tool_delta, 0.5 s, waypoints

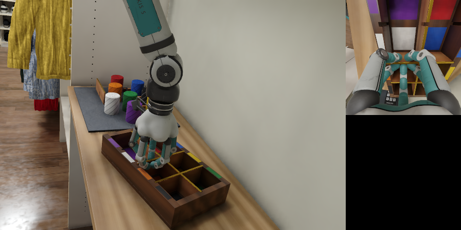R 15 440 645, -1 100 2, 96 1 -27, 15, tips 0 -19 144, 17 -6 144, 9 15 144, -6 9 141, -16 -4 144. Base. Camera 503, 7 42 91, 99 -16 0

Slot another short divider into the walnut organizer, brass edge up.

R501502495500500500517t500495503i506499502m505506501r492510505l489495504 B500500500
